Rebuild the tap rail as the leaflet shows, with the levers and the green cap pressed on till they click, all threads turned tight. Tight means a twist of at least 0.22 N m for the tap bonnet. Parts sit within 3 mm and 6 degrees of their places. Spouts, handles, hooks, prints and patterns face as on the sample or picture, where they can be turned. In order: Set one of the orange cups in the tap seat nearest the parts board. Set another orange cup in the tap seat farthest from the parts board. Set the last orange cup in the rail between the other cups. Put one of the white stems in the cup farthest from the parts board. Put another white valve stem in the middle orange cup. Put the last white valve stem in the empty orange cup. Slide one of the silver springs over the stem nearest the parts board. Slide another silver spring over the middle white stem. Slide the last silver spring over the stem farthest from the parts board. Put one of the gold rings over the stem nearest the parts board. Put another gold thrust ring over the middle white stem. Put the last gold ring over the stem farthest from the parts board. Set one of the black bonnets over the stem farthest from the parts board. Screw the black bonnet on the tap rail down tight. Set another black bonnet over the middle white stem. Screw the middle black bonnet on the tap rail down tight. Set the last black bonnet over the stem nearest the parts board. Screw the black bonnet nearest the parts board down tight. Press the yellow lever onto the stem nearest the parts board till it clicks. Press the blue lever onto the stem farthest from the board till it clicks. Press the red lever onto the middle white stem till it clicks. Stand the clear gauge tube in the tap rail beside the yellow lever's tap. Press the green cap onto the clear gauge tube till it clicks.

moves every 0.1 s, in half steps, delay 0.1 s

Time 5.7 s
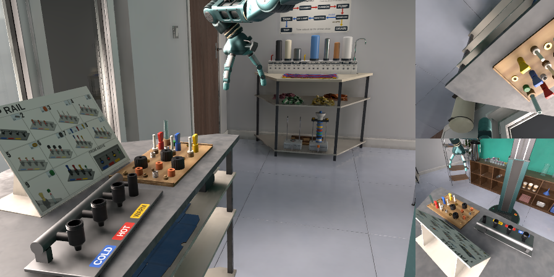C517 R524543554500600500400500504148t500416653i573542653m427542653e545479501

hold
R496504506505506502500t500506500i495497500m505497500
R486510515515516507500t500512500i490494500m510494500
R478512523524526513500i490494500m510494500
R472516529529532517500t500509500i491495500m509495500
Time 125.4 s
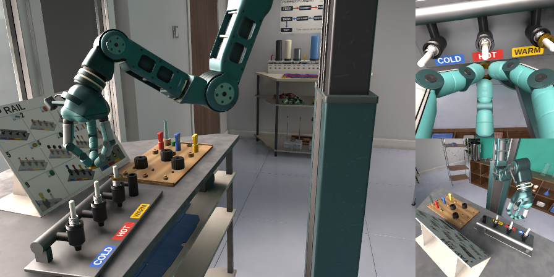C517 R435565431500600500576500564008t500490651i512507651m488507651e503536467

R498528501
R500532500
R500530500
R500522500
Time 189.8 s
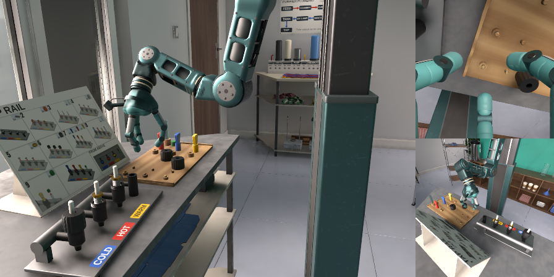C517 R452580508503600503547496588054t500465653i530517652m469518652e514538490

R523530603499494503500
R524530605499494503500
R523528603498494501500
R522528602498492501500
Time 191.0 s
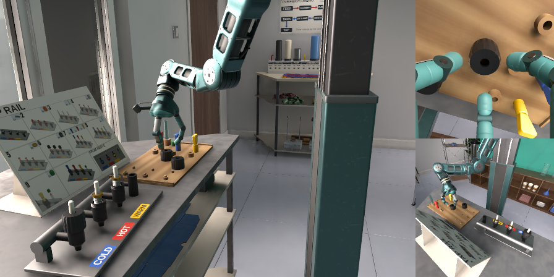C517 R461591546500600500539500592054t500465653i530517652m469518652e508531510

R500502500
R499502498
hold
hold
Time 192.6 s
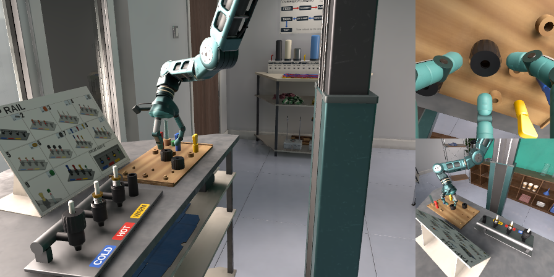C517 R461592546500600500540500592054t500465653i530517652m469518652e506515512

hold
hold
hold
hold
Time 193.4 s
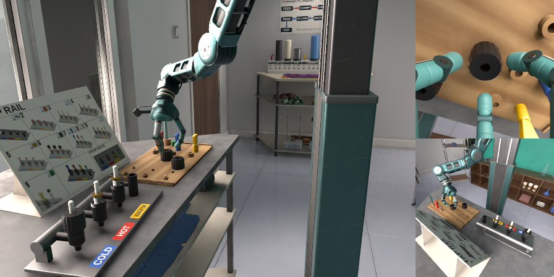C517 R461596546500600500540500592054t500465653i530517652m469518652e505513515

R500530500
R500520500
hold
R500502500
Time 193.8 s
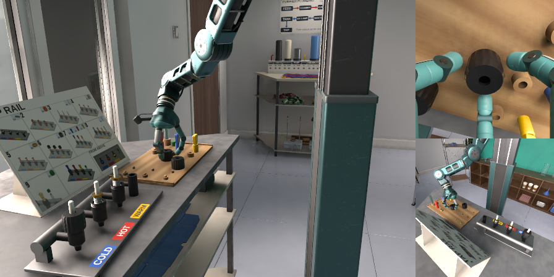C517 R461601546500600500539500592054t500465653i530517652m469518652e503511517

R500500500
Rt500503500i498499500m502499500
Rt500506500i496498500m504498500
hold
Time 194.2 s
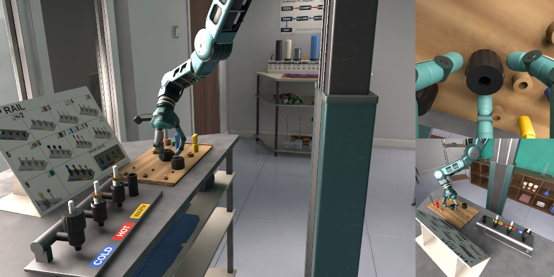C517 R461601546500600500539500592050t500467653i529517652m471517652e503511517

Rt500506499i496498500m504498500
Rt500506500i496498500m504498500
Rt500505500i496498500m504498500
Rt500504500i496498500m504498500
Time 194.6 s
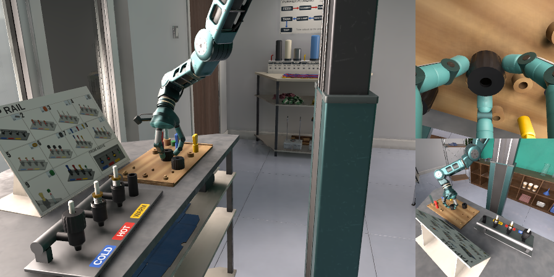C517 R461601546500600500539500592040t500474653i525514652m475515652e503511517

Rt500501500i499500500m501500500
Rt500509497i490494496m510494496
Rt500517493i480488490m520488490
R500496500t500522489i473484485m527485485
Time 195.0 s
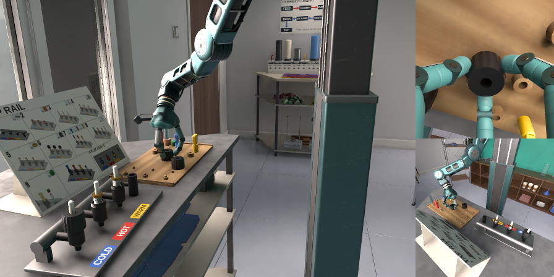C517 R461601546500600500539500592036t500475653i524514652m476514652e503511517

R497478499
R497456495500496500500
R494440467500490500500
R488434439499484498500
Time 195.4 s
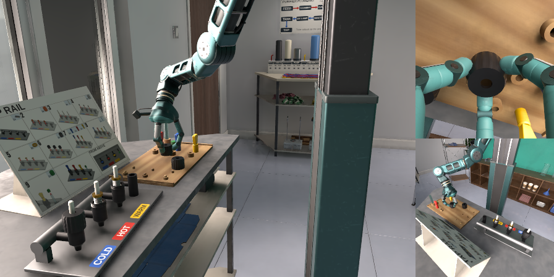C517 R460592544499600500536500593035t500476652i523513652m477513652e506515511

R482448415499480498500
R479464400500480500500
R478472394500480500500
R476472395500480500500
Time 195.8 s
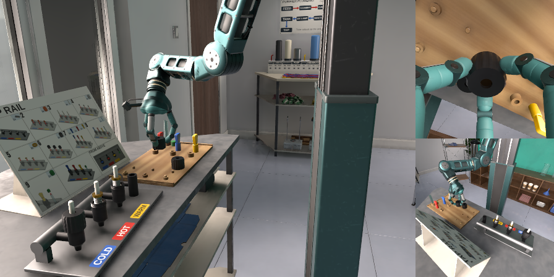C517 R455583523500600501522499598035t500476652i523513652m477513652e510520498

R477472397499480498500
R477472397497480499500
R477472397498480501500
R478474398498482501500
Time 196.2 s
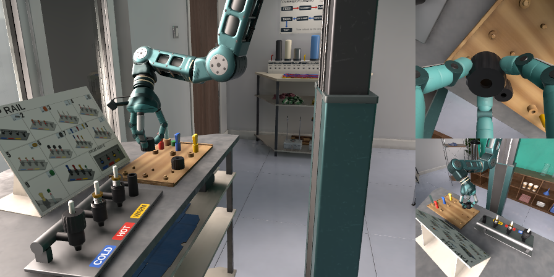C517 R450577501500600501507499600035t500476652i523513652m477513652e511522489

R477472397498482501500
R477472397498480501500
R477472397497480499500
R476470399497480499500
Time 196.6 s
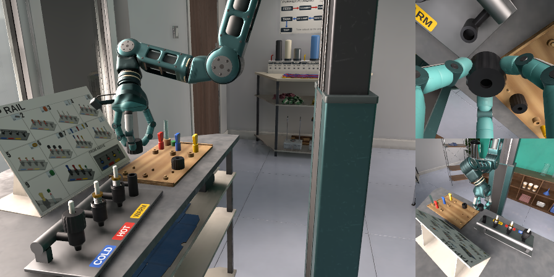C517 R445571478500600501492499600035t500476652i523513652m477513652e508522484

R475470398498480501500
R477472397500480500500
R477472397500480500500
R475472398498480501500
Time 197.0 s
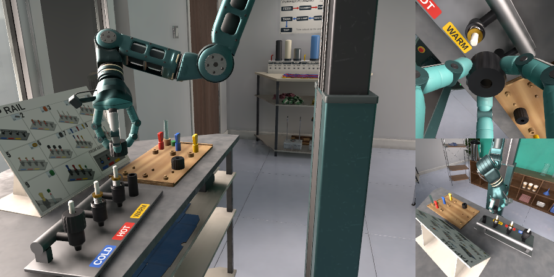C517 R440564455500600501477499597035t500476652i523513652m477513652e500519477

R476472399498482501500
R479472405497482499500
R483478425497486499500
R487484446498490501500
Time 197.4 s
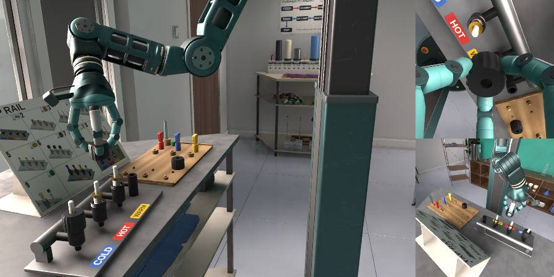C517 R436559435501600500464500593035t500476652i523513652m477513652e491514468

R495492473
hold
R501500502
hold
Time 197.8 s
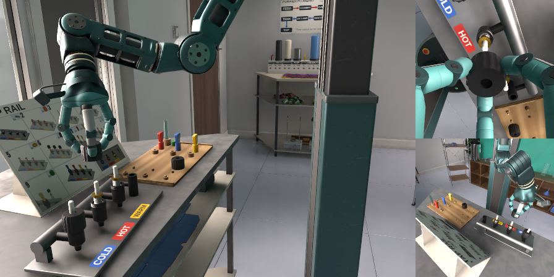C517 R435558431500600500463500593035t500476652i523513652m477513652e490513467

R498504501
R500524500
R502544499
R502554499
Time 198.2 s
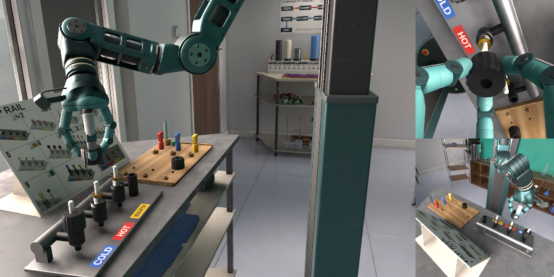C517 R435563431500600500463500593035t500476652i523513652m477513652e491514467

R500554500
R500546500
R500538500
R500532500
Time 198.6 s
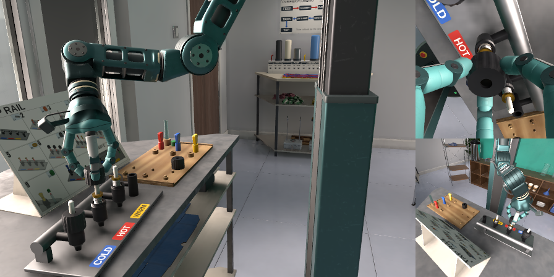C517 R435573431500600500463500593035t500476652i523513652m477513652e491514467

R501530502
R501522502
R500514500
R500512500
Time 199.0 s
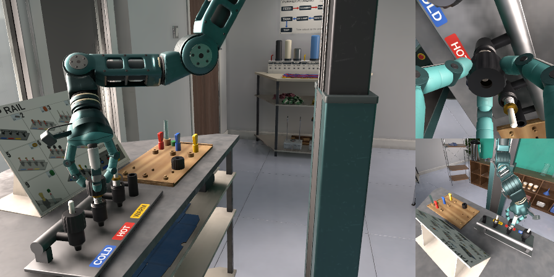C517 R435578431500600500463500593035t500476652i523513652m477513652e491514467

R500510500
R500506500
hold
hold
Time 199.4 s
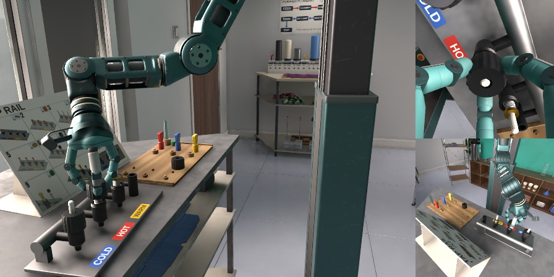C517 R435580431500600500463500593035t500476652i523513652m477513652e491514467

hold
hold
hold
hold
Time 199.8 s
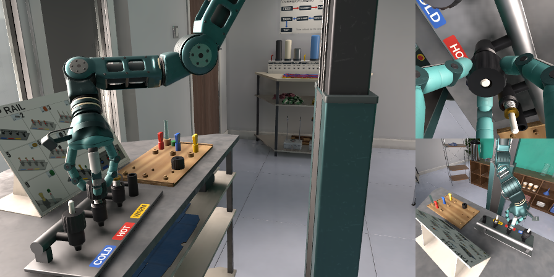C517 R435580431500600500463500593035t500476652i523513652m477513652e491514467

hold
R500504500
R502510499
R500512500
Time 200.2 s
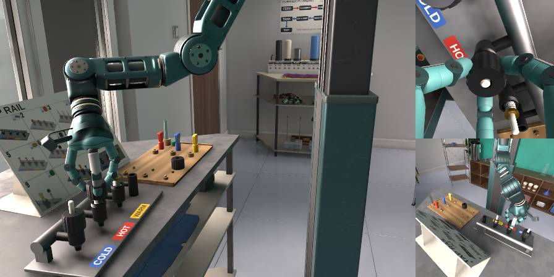C517 R435581431500600500463500593035t500476652i523513652m477513652e491514467

R500514500
R500512500
R500510500
R500510500
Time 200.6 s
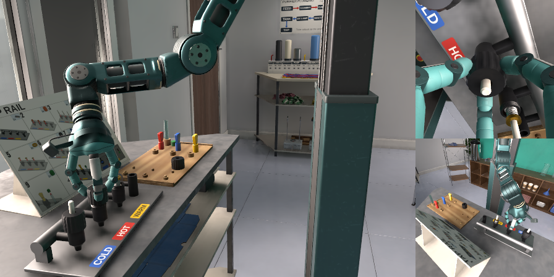C517 R435583431500600500463500593035t500476652i523513652m477513652e491513467

R500508500
R501506502
hold
hold
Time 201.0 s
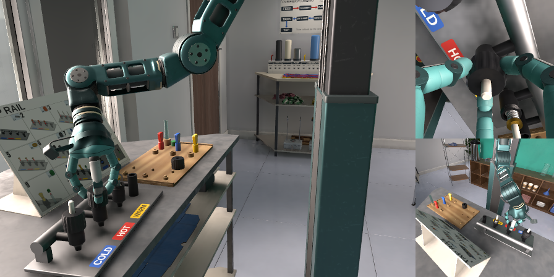C517 R435584431500600500463500593035t500476652i523513652m477513652e490513467

R499504503502534499500i474486485m525487486
R499504503502570499500
R499504503500584500500
R501504502500586500500
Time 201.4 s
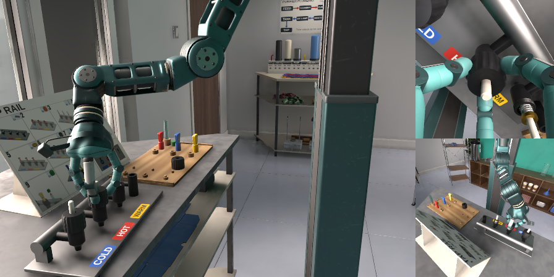C517 R435584431500600500503500600035t500476652i523513652m477513651e497517468

R501504502500586500500
R501504502500586500500
R501504502500586500500
R501504502501580502500t500515493i480489490m520490490
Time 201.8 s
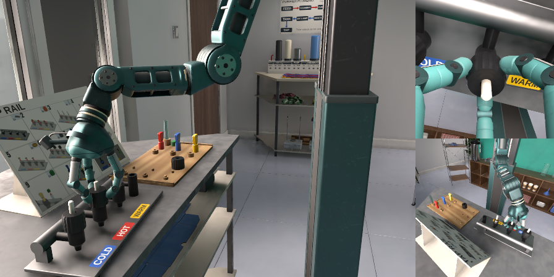C517 R435584431501600500562500579035t500476652i523513651m477513651e506521469

R501502502501550502500t500505498i493496497m507496497
Rt500499500i501500500m499500500
R500504500500504500500t500499500
Rt500498500i501501500m499501500
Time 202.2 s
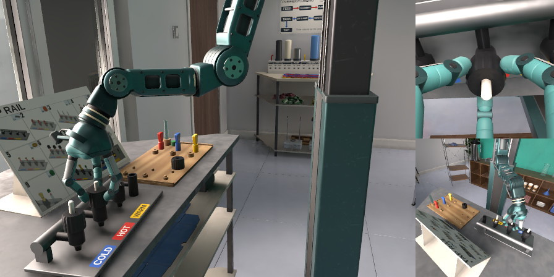C517 R435585431500600500578500563039t500474652i524514652m475514652e509521469

Rt500498500i501501500m499501500
Rt500494500i504502500m496502500
Rt500494500i504502500m496503500
Rm497502500
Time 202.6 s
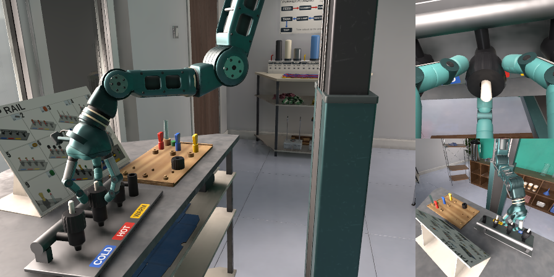C517 R435585431500600500578500563047t500469652i527516652m472516652e509521469

Rm499500500
R500498500501500497500
R500500500508500489500
R499500498512500485500m500500501
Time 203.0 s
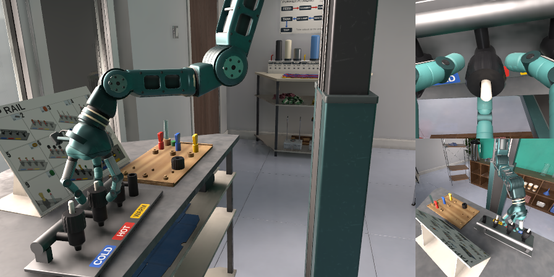C517 R435585431503600502578496563050t500467652i529517652m471517652e507520468

R499500498510500488500
hold
hold
hold
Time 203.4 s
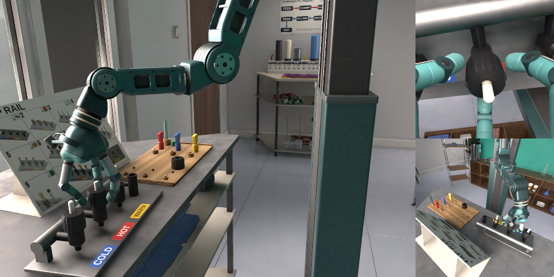C517 R435585431509599507577489562050t500467652i529517652m471517653e503519466

R502498499500456500500
R502500499500410500500
R500500500500392500500
R500500500500392500500
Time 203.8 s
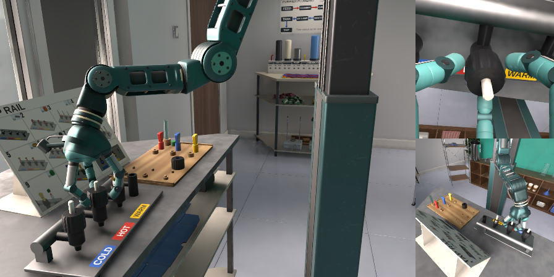C517 R436585431504599511535489593050t500467652i529517652m471517653e500518466

R498500501498390501500
R500500500497390499500
R500500500499390498500
R498500501500390500500
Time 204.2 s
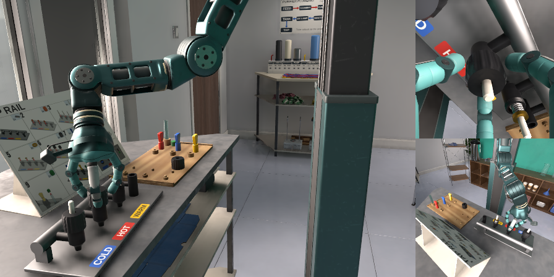C517 R435585431495599510455489588050t500467652i529517652m471517653e491513464

R500500500500390500500
R500498500500390500500
R500498500500390500500
R501498502499390498500
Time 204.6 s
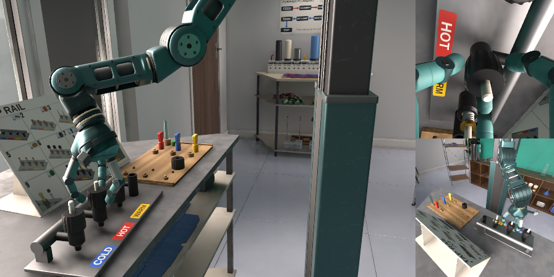C517 R435585432489599503404489526050t500467652i529517652m471517653e483507459

R501500502501392497500
R500500500500390500500
R499500498500390500500
R500500500500390500500
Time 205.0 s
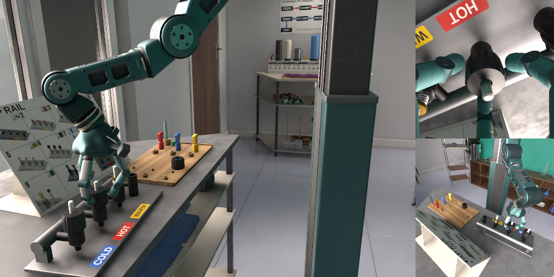C517 R435585432491599494416490446050t500467652i529517652m471517653e481503453

R498498501500390500500
R501500502500392500500
R500500500500392500500
R500500500501390502500
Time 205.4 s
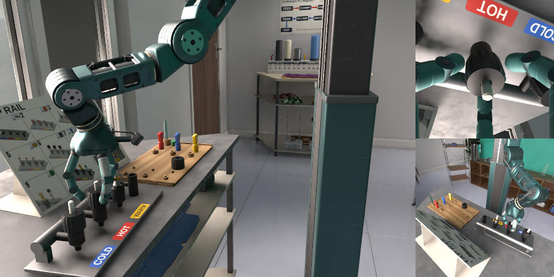C517 R435585432499599489483489402050t500467652i529517652m471517653e487508453

R499500498501390502500
R500500500500390500500
R500500500500390500500
R500500500500390500500
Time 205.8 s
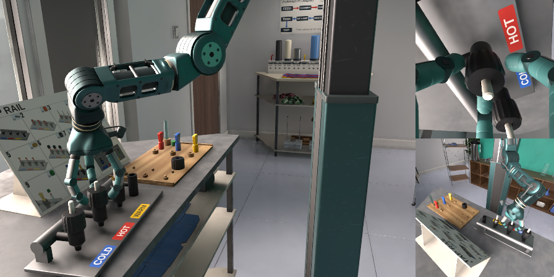C517 R435585431507599492561489422050t500467652i529517652m471517653e497514457

R500500500500390500500
R500500500498390501500
R502502499498392501500
R500500500500398500500m502499500
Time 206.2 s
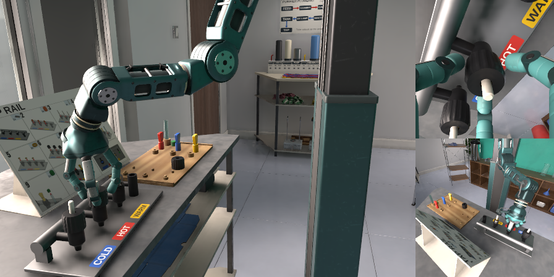C517 R435585431511599499599489492050t500467652i529517652m471517653e503518463

R498500501501432502500t500504501i497498501m505497500
R498500501499472503500
Rt500504500i496498500m505497499
Rt500506500i495497500m505497500
